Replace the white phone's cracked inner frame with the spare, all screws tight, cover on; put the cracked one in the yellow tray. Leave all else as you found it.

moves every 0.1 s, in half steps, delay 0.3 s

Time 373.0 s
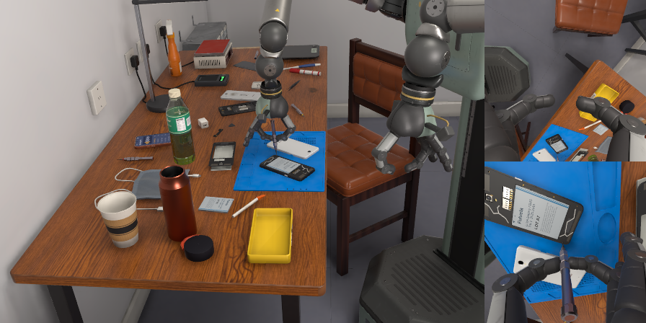C530 R510674587501600504404499529005t500487629i523581644m500510630r477581644e527565647 L568635470484598493409482461026t500523629i523398629m500479631r477398629e645553444

R501486503500550500500
R503494502500594500500
R505498503500614500500e497520512
R505498503500618500500
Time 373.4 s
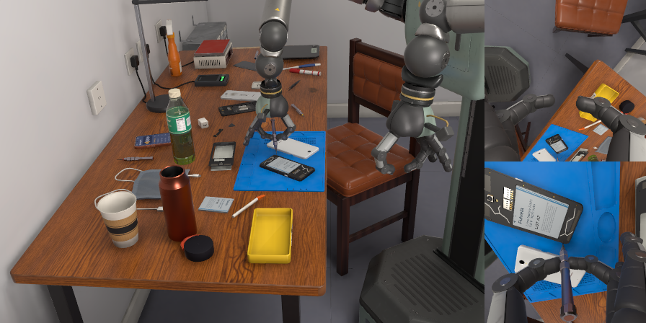C530 R510672588501600504407500536005t500487629i523581644m500510631r477581644e527565648 L568635470484598493409483461026t500523629i523398629m500479631r477398629e645553444

R506498501500620500500
R506500501500620500500e498522515
R504500500500618500500
R505498499502618501500
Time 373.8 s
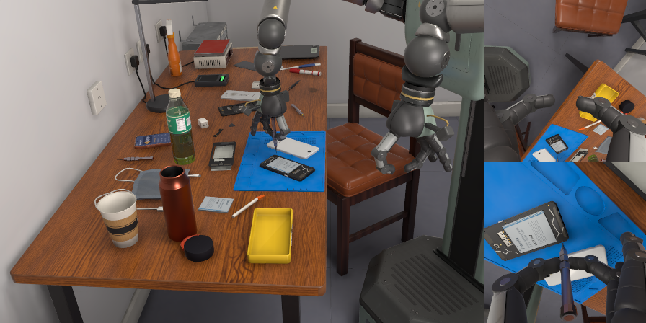C530 R510672588504600501465500594005t500487629i523581644m500510631r477581644e527569652 L568635470484598493409483461026t500523629i523398629m500479631r477398629e645553444

R505500499502618501500e499516506
R504498498500618500500
R504498498500618500500
R502498497500618500500e499514506
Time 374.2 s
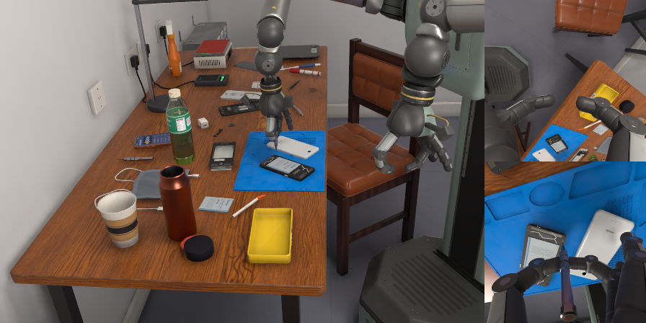C530 R511672587503600498551500586005t500487629i523581644m500510631r477581644e526573655 L568635470484598493409482461026t500523629i523398629m500479631r477398629e645553444

R500500496500620500500
R499498497502620501500e499492495
R501500498502620501500
R499498497499616502500e498500492
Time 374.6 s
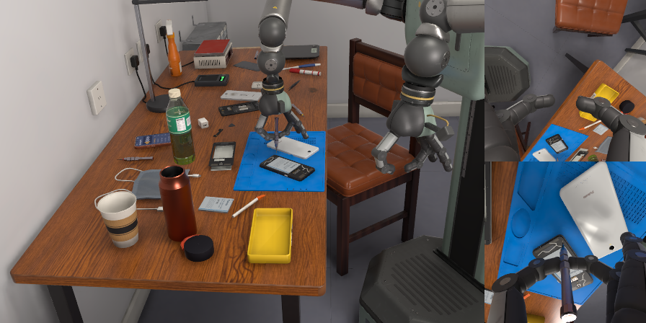C530 R511672587501600496599500515005t500487629i523581644m500510631r477581644e526577657 L568635470484598493409482461026t500523629i523398629m500479631r477398629e645553444

R498498499500618500500e498488487
R497498501500620500500
R498498499500620500500e496498484
R497500501500618500500e498488485
